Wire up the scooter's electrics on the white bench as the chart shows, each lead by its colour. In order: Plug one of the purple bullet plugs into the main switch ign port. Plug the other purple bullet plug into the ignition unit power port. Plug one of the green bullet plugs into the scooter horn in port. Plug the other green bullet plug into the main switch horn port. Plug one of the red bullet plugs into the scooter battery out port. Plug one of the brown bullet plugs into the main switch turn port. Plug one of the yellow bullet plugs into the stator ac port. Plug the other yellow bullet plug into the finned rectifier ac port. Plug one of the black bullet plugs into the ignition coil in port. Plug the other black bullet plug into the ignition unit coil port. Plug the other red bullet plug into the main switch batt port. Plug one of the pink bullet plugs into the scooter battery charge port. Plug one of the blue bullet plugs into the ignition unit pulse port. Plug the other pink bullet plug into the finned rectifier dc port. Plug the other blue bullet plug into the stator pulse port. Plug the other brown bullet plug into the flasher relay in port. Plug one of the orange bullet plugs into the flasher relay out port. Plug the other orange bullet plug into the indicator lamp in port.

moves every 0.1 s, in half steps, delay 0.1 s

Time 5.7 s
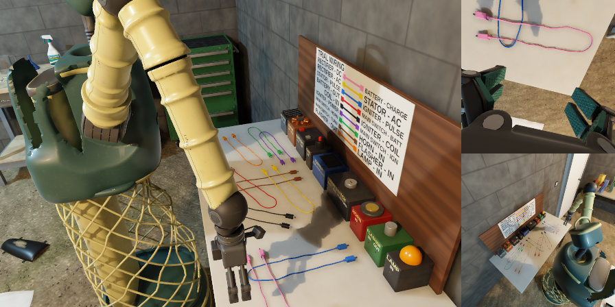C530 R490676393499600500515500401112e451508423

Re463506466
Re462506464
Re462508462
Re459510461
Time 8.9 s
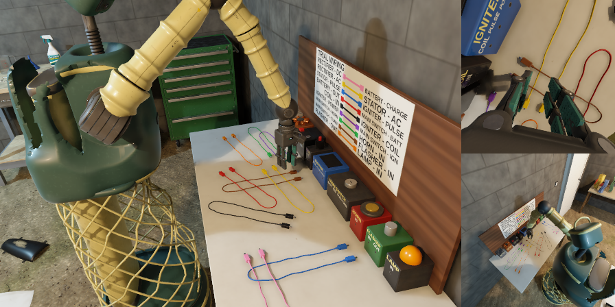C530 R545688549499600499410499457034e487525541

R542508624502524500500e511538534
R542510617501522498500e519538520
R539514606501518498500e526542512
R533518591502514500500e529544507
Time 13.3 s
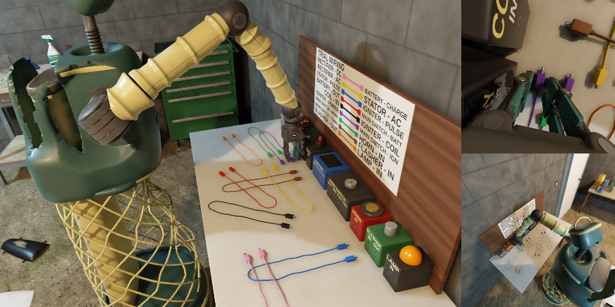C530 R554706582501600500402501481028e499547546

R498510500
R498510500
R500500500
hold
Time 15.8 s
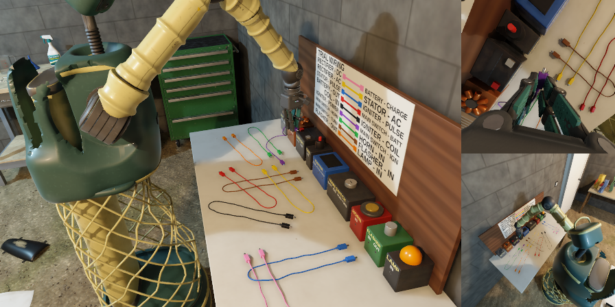C530 R553657571501600500418501442013e485513521

R494430404498458500500e480456388
R494462388499458502500e492474378
R494494378499458502500e501490382
R494522380498458500500e510502392
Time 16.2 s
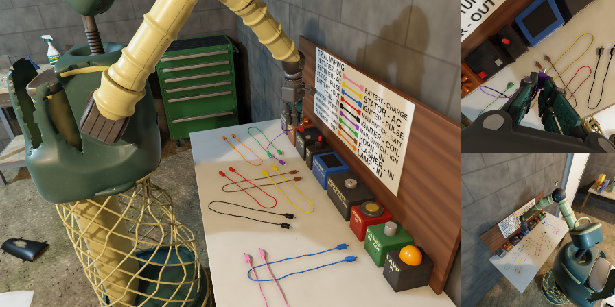C530 R551648548501600500441500420013e482506495

R492546388498458500500
R493568399498458500500
R494586413500460500500
R497598424500462500500e543554450
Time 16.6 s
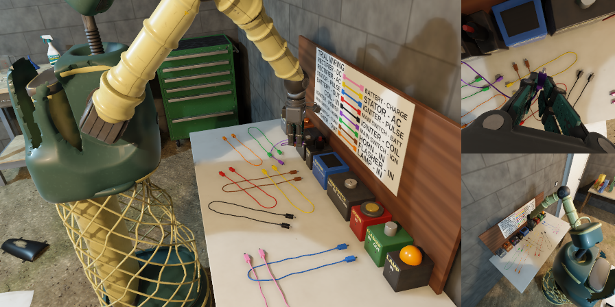C530 R550662525500600500469500405013e487513477

R497606433498462499500e548560461
R502604434498464499500
R509598430500468498500
R518586425500472500500
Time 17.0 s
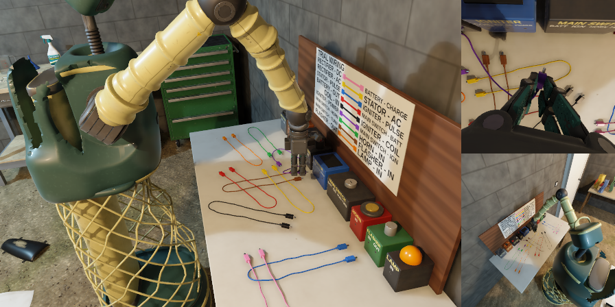C530 R550685510500600500496500400013e498527467

R531568426500476500500
R538548437500484498500e520554448
R542528461500492498500
R537514482
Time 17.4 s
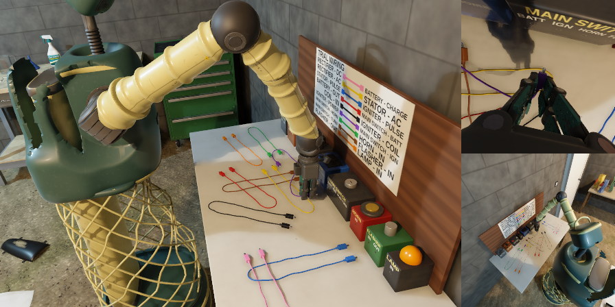C530 R558697496500600500509500400013e502539456

R524504496
R509500502
R504498501
hold
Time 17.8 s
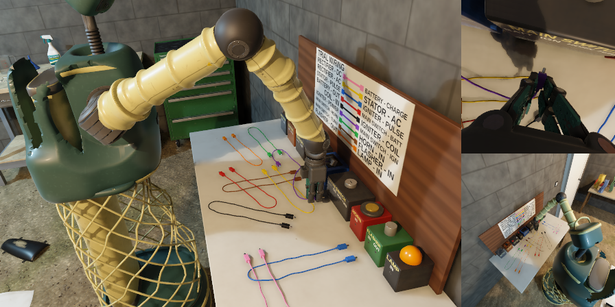C530 R561697496501600500509500400013e503541456

hold
hold
hold
hold
hold
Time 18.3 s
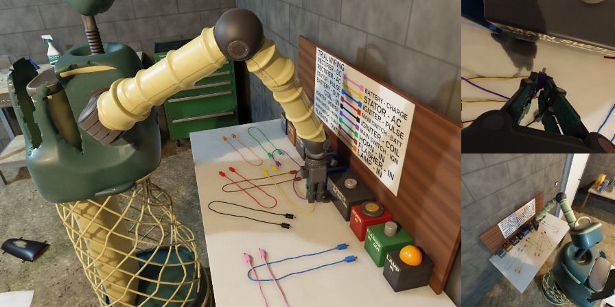C530 R561697496501600500509500400013e503541456

R499498502
hold
hold
hold
R521500503500492500500
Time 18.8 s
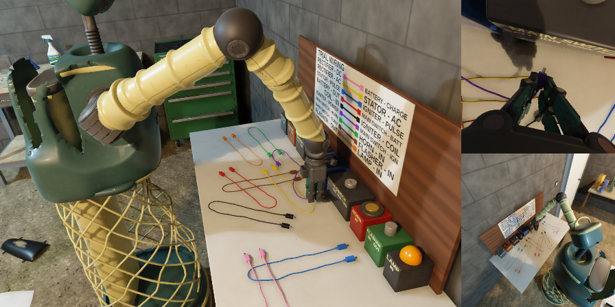C530 R561697496501600500509500400013e503541456

R538502505500484502500
R534502504500488502500
R517502502
R505498503
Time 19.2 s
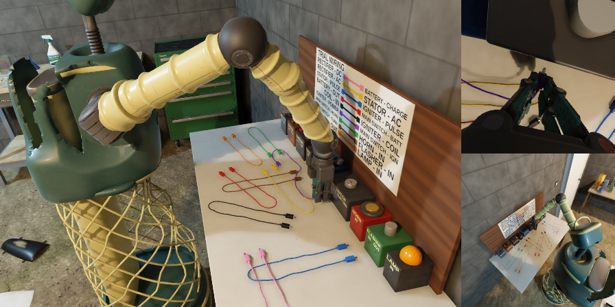C530 R568698496499600500517500401013e505546454

hold
R502498501
R502500500
hold
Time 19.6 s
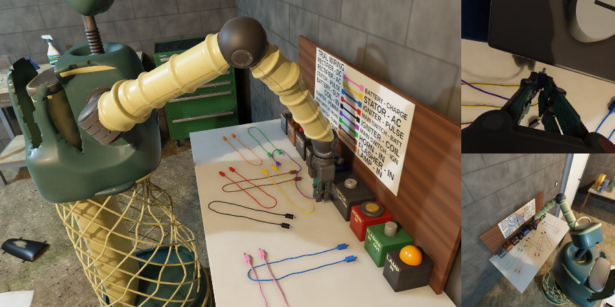C530 R568697497500600500517500401013e505546454

hold
hold
R503498503
R508498506
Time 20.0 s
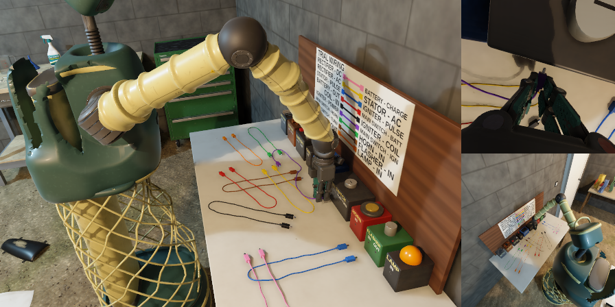C530 R568697497500600500517500401013e505546454

R510498506
R510498506
R509498504
R511500501
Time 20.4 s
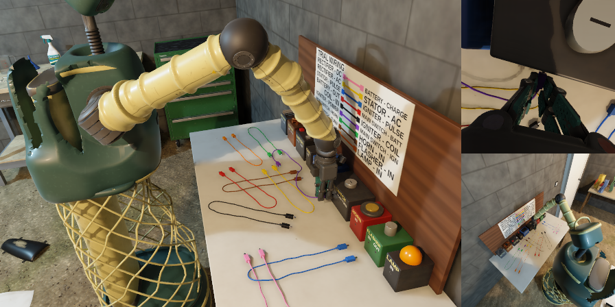C530 R570697498500600500517500401013e506547455

R511500501
R513498503500500498500
R515498502e502506500
R516498504e503508497
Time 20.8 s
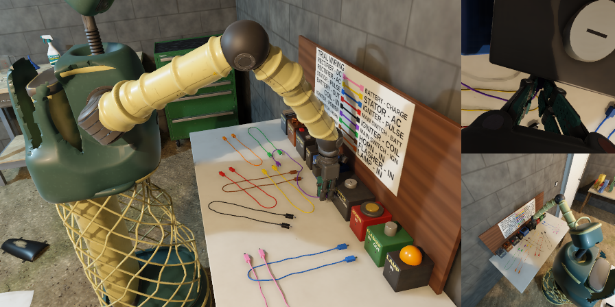C530 R572697498499600500517500402013e507548455

R517498504
R517498504
R500500502500500500500
R500500500500500498500
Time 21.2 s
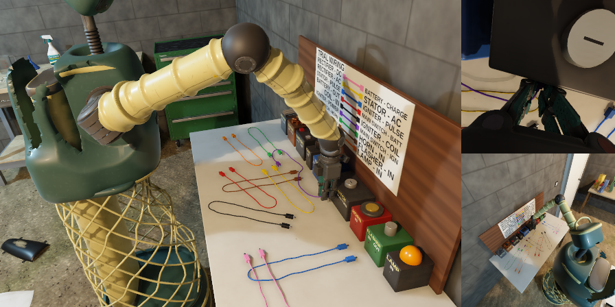C530 R573697498499600500517500401013e507549455

hold
hold
hold
hold
R498498500501500498500
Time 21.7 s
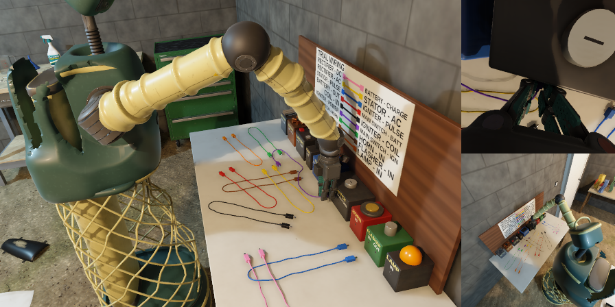C530 R573697498499600499517500402013e507548455

hold
R496498501
hold
hold
R498498500
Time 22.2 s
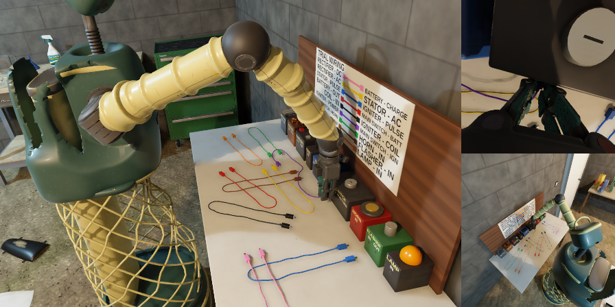C530 R573697498500600500517500401013e507548455

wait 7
R498498500500500500517
hold
hold
hold
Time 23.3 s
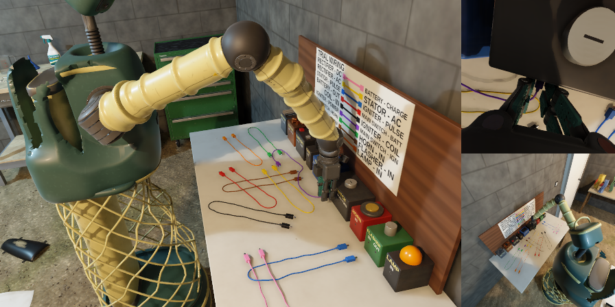C530 R573697498500600500517500402030e507548455

R500496502
R494480501
R482464509500500500504
R456458530500502500500
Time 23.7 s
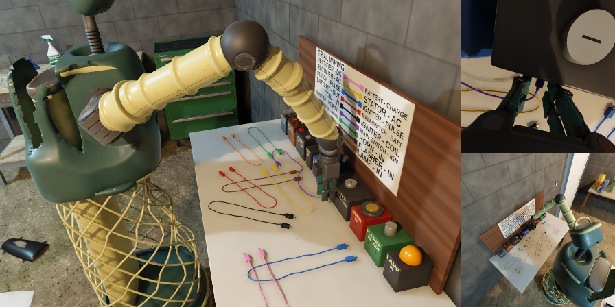C530 R572694498500600500517500401030e505544455

R436460556498508500500
R427472578498524500500e485442570
R429484596500542502500
R441494608500554502500
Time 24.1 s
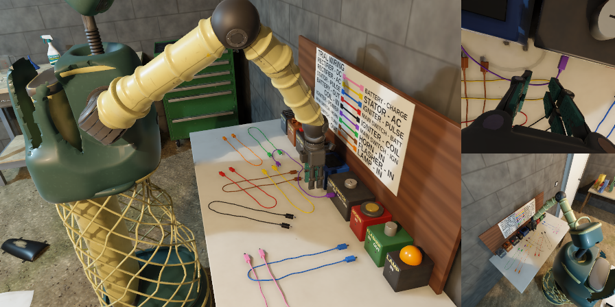C530 R558687512501600500504500400034e502532470

R453498615500560502500
R458500620500566502500e491478636
R460500619500570500500e485484636
R462502619502570500500e477488636
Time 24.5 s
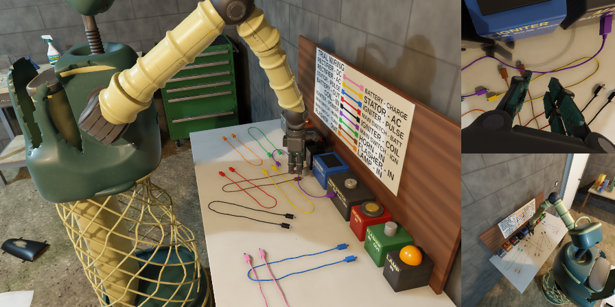C530 R548687537500600499458499409034e499526501

R462502619502570500500e471494631
R462506617500566502500e468500626
R465514612500560502500e468510619
R470534594502552500500e479526604
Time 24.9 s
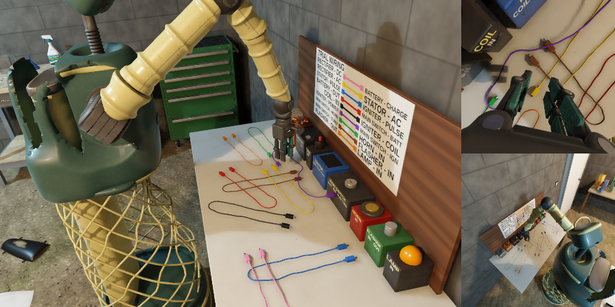C530 R540688563500600499418499442034e492526530

R478550569502540500500e492538582
R489554538502526500500e505542552
R497550511502514500500e513536528
R500532500e513522509
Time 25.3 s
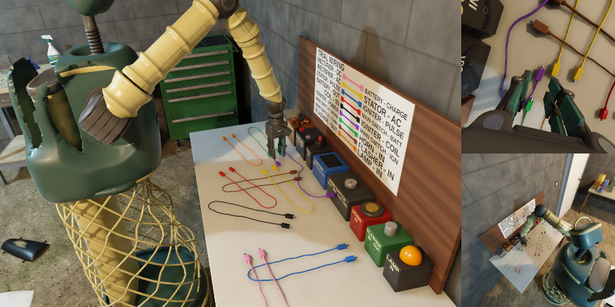C530 R536699576500600499406500466034e493534544

R500514498e508510500
R500504500500500500500
hold
hold
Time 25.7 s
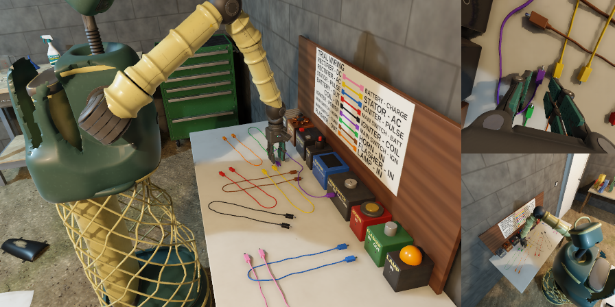C530 R536702576500600500405500468034e494536544

R500500498
hold
hold
R500500498
hold
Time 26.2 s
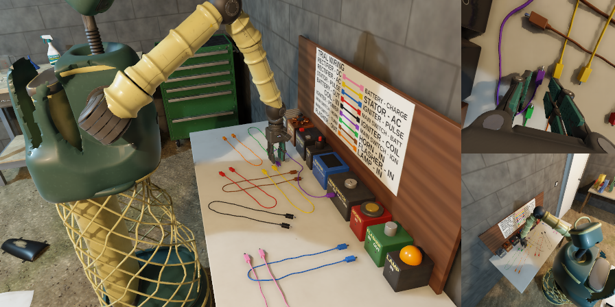C530 R536702576500600500405500468034e494536544

hold
R500500500500500500488
R500502502
R499506504500498500500
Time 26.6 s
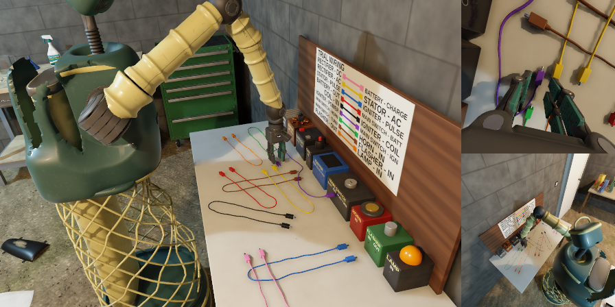C530 R536702575500600500405500468024e494536544

R499510502
R500510502
R500510500
R498512500
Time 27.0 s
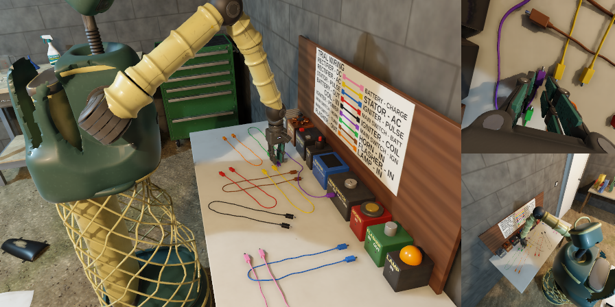C530 R536704576500600500406500467022e495538545

R498512500
R500512500
R500510500
R498510500
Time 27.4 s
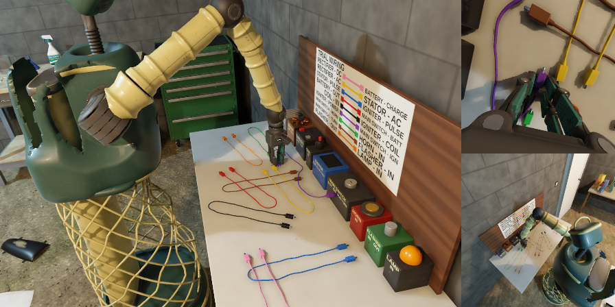C530 R536707576500600500406500467022e495540545

R500500500
hold
hold
hold
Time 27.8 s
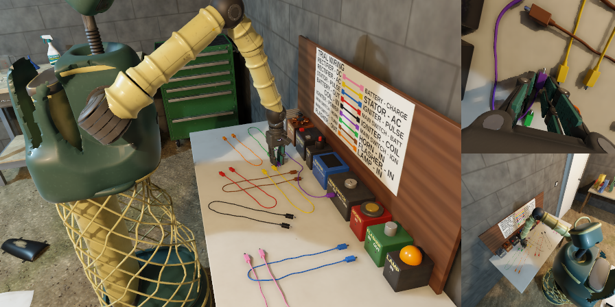C530 R536707576500600500406500467022e495540545

R498500500
hold
R498500500500500500478
hold
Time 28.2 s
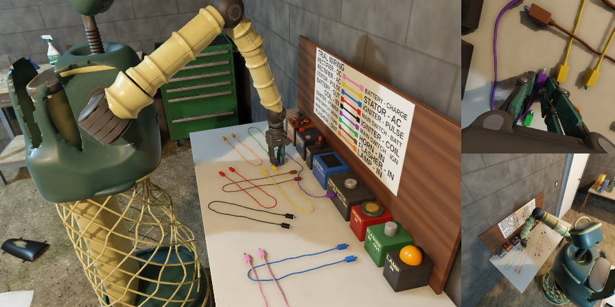C530 R536707576500600500406500467018e495540546

hold
hold
R500494500
R500478500
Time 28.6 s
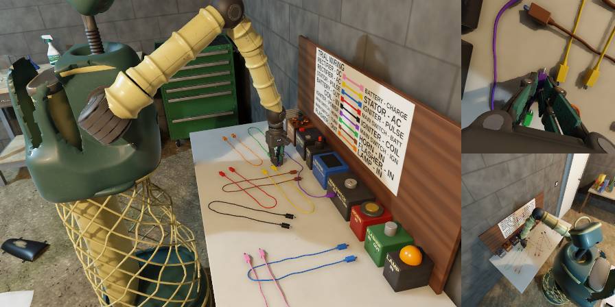C530 R536706576500600500406500467013e495539546

R500458500500498500500
R499428502500494500500
R498402507500490500500
R498386515500484500500e458424463
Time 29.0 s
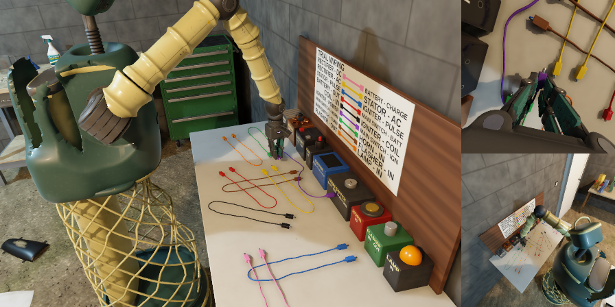C530 R536692577500600500407500463013e489528542

R496380524500482500500e457426459
R498378532500480502500
R494380534499480502500
R489380523498478500500
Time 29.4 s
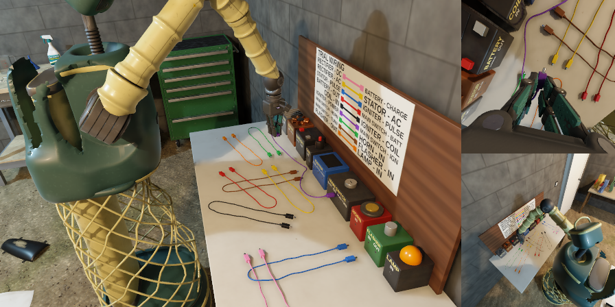C530 R535665583500600500414500450013e478513534

R484384500500476500500e456438441
R475400457500476502500e463440412
R471422417500476502500e464444398
R468444397500474502500e466450391
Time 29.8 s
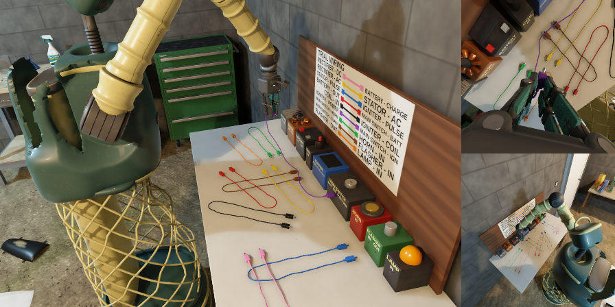C530 R530643575501600500424501435013e468499518

R466456389499472502500e468458389
R465460387498472500500e465464387
R465462385498472500500e458468385
R464462383498472500500e455474381
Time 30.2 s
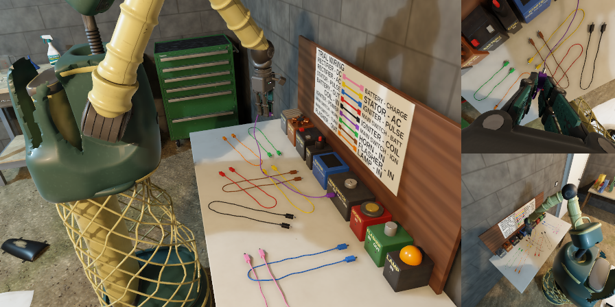C530 R522634551501600501440501420013e460490493

R466462383498472500500
R466460383499474502500
R469470386499474502500e449496381
R485500392498472500500e474512397
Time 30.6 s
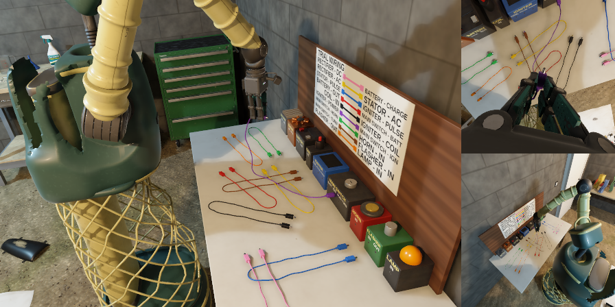C530 R514626526500600501457501410013e448487465

R507536407496472501500e510526425
R535576450496472501500e561538472
R553604491498474500500e599548516
R559614512498474500500e613556538
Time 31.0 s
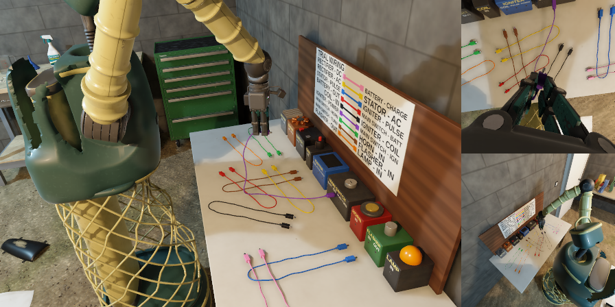C530 R520640513499600500477500403013e459495457

R560612516500474498500e611562538
R557612512501476498500e606568537
R557614512501478498500e600574537
R560614516500478498500e594582536
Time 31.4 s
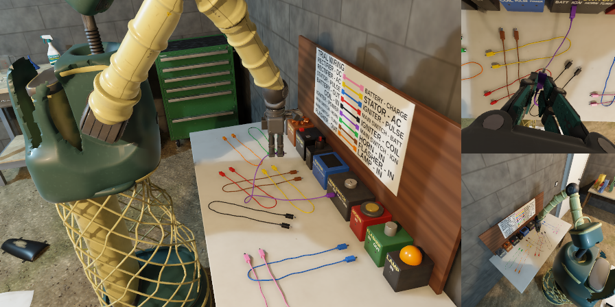C530 R533664516499600500495500400013e482511464

R562612517500478498500e589586535
R566608516500480498500e584590530
R570600517501482498500
R575584518501484498500
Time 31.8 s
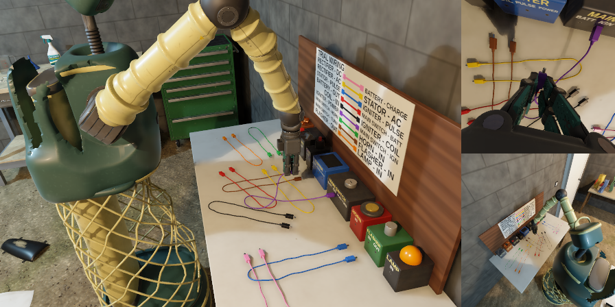C530 R547687520499600500511500401013e501530470

R575562518501488498500
R566540516
R550522512500498498500e524540504
R531510507500498498500
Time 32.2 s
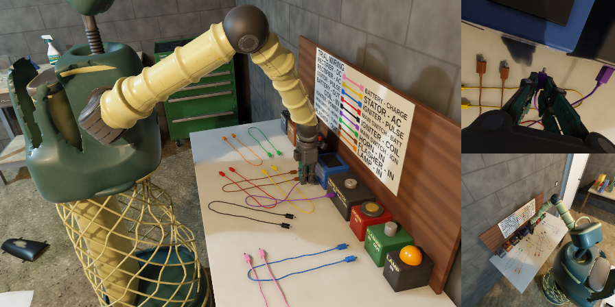C530 R561697523499600500516500401013e509543471

R515504502
hold
R502500501
hold
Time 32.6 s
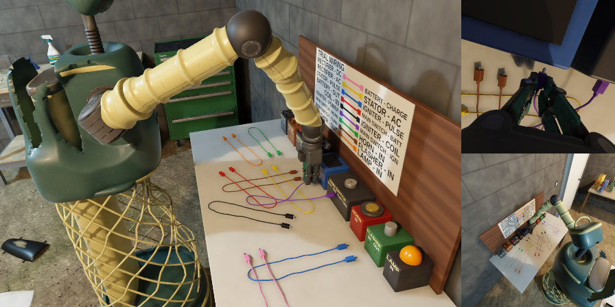C530 R563697523500600500517500401013e510545471

hold
hold
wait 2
R499500502
hold
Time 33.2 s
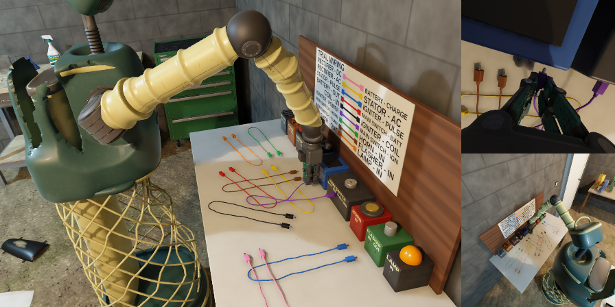C530 R563697523500600500517500401013e510545472

hold
hold
R502498501
R506496507
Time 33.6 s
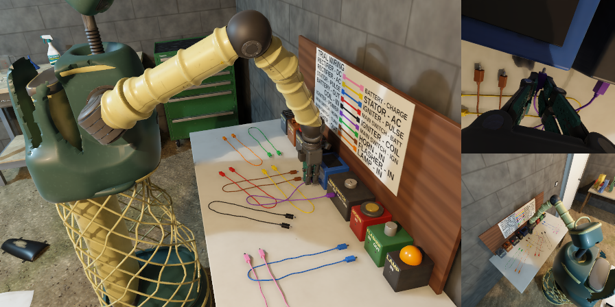C530 R564697523500600500517500401013e510545472

R506496509
R508498506
R509500504
R511500501
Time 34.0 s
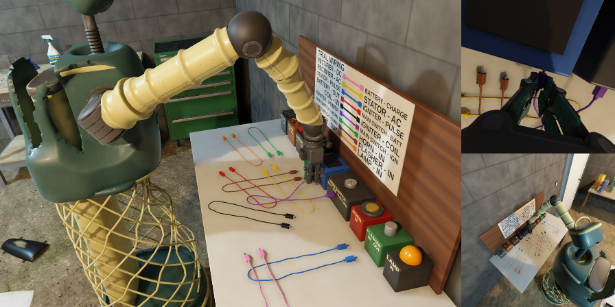C530 R565697525500600500517500401013e510546472

R513500501
R514498505
R513498503
R516498504
